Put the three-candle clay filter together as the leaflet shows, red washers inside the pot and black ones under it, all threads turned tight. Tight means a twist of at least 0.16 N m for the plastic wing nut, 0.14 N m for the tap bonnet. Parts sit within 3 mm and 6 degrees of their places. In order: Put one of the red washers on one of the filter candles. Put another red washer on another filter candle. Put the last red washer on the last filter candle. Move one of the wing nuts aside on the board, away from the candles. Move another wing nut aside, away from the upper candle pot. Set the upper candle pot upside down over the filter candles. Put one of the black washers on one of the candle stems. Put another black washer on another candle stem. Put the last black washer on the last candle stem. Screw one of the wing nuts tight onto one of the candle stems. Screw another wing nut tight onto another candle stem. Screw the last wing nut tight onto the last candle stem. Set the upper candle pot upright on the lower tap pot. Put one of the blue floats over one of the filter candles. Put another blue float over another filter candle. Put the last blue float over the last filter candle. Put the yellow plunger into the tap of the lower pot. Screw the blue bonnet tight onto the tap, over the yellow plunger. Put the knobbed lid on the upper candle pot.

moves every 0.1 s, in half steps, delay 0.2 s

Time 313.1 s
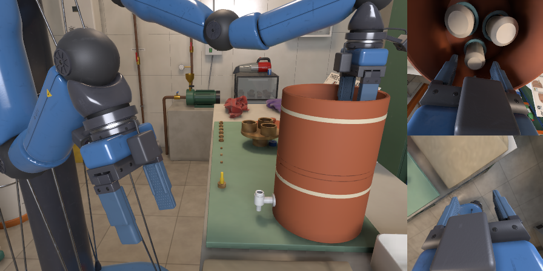C520 R481561331530594483458497409075e411554378 L577536390500600500506500600075e513495434

L496464502479494474460
L488470507477492473500
L481470511476490475460
L470472516474486478466
L462476521472484481500
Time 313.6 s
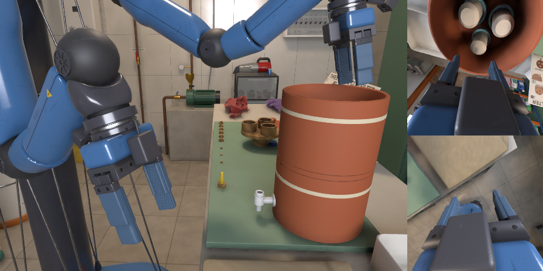C520 R481561331530594483458497409075e411554378 L576522391521596484503516599058e508509438

L452482526470482487500
L444486530469480492500
L439492534469480496500
L435496537468480501500
L433498537468480505500
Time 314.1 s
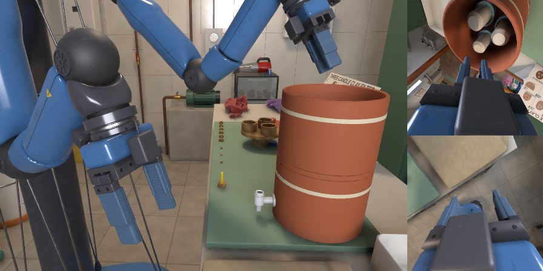C520 R481561331530594483458497409075e411554378 L564516397540584464492542590024e497527447

L433500537467482510500
L433508537470482514500
L436520535472482520500
L441540531480482527500
L451558528487482530500
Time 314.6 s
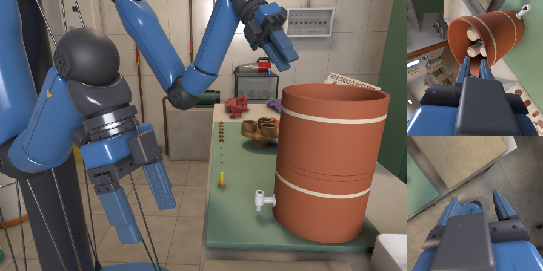C520 R481561331530594483458497409075e411554378 L546515408545573448474566571024e484541459

L459574523495482533500
L465582520501480534500
L468586520504480534500
L468586520505482532500
L467584521507482533500
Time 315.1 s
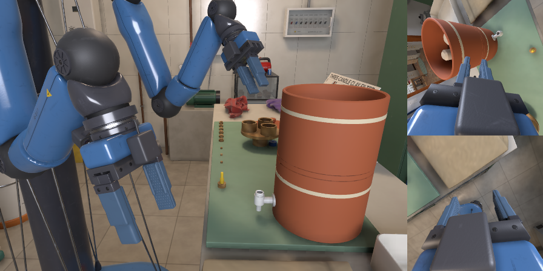C520 R481561331530594483458497409075e411554378 L532532415534578448444561556024e470549469

L465582520507480533500
L465582520508480532500
L467582521511482531500
L467582521512482532500
L468580520511482531500
